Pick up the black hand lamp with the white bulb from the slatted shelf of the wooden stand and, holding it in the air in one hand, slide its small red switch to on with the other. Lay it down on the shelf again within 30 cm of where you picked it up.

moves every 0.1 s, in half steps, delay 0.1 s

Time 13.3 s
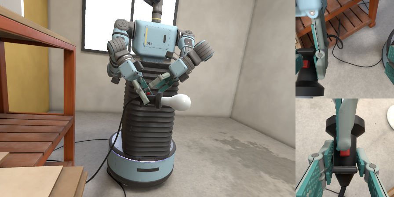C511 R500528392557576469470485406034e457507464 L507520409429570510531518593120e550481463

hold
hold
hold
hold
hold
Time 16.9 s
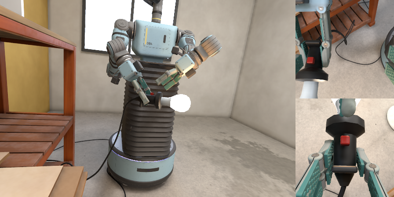C511 R500528392558575469470485406034e456507465 L513515407429570510530517594120e553478462

R475506508504518501500 L570458505498494512500
R455514515507532501500 L585488519498486519500
R437520521509544502500 L591524537497480523500
R419526530512558502500 L590544551498478524500
R404532536514568501500 L587552561501480521500
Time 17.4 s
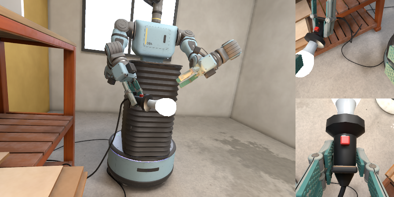C511 R488532396547578458444489418034e452511471 L534512412420560498515523596120e566488468

R398534539514572501500 L580554566502482517500
R395536539512574502500 L574556567503482515500
R391536541510576500500 L570556566504482514500
R395534542507574501500 L559548560504486511500
R391534544506576499500 L545540549504490508500
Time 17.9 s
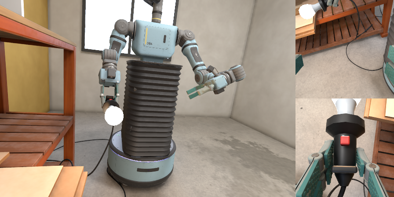C511 R461540406514583446405496469034e439517488 L554526429414549484495523597120e584505493

R391534544504578501500 L531528532503492505500
R393534545504576501500 L515512517
R393536548504576501500
R393534550504576501500
R395532552503576502500
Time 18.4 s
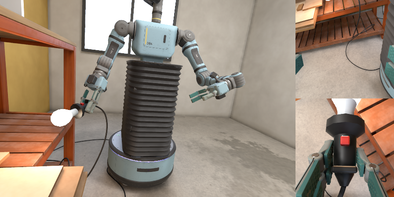C511 R433550418477585452408497538034e428516500 L559530435414546480489521597120e590508503

R395532552502578504500
R395532552502578504500
R399532550499576504500
R396534550497578507500
R397534549495576509500
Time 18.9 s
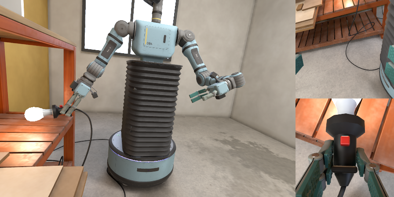C511 R405559431450584479455495589034e419512501 L559530435414547480489521597120e590508503

R407532543494566511500
R423538536493554509500
R446544526494536508500
R465546515496518505500
R482544506499506502500
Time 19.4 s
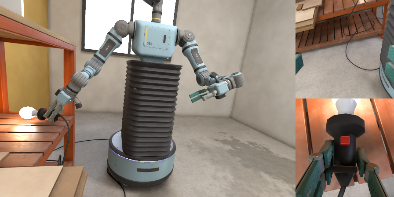C511 R385571440441580503502498600034e415509496 L559530435414547480489521597120e590508503

R495534503
R502524501
R502512501 L500500500
hold
hold
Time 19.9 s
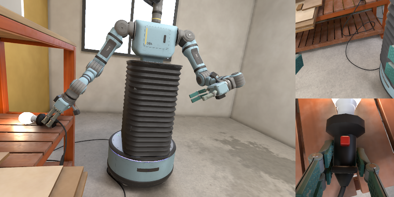C511 R384578440440580503503499600034e418511495 L559530435414547481489521597120e590508503

hold
hold
R499502502500500500528
hold
hold
hold
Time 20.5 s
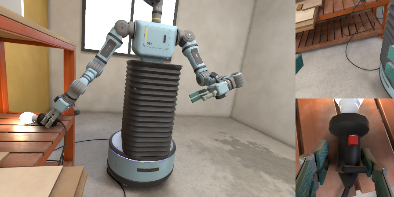C511 R383578440440580503503499600060e418511495 L559530434414547481489521597120e590508503

hold
hold
R506494499
R514482498
R526468500
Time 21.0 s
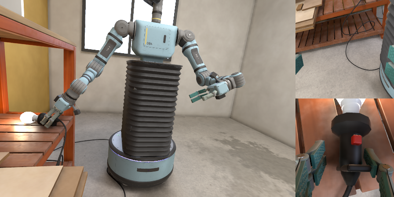C511 R384577440440580503503499600062e418511495 L559530434414547481489521597120e590508503

R533456501502500501500
R542444498
R548436497502500501500
R551432497502494501500
R551434494502486501500
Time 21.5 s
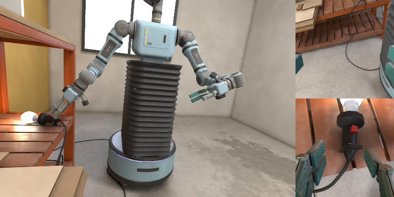C511 R395563440440580501501499600062e418511498 L559531434414547481489521597120e590508503

R542448495502482501500
R529462495502486501500
R518478497502490501500
R507492498
hold
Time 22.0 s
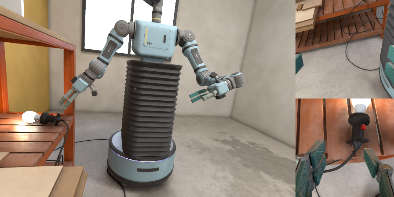C511 R404552439440580494488499599062e421513499 L559530434414547481489521597120e590508503

hold
hold
hold
hold
hold
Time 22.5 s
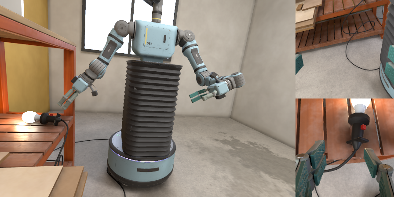C511 R404552439440579494489499599062e421513499 L559530434414547481489521597120e590508503

hold
hold
hold
hold
hold
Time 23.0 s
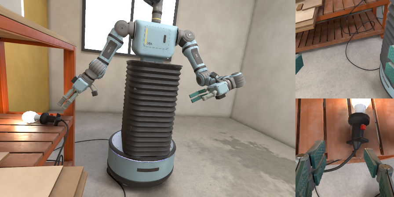C511 R404552439440579494489499599062e421513499 L559530434414547481489521597120e590508503

done
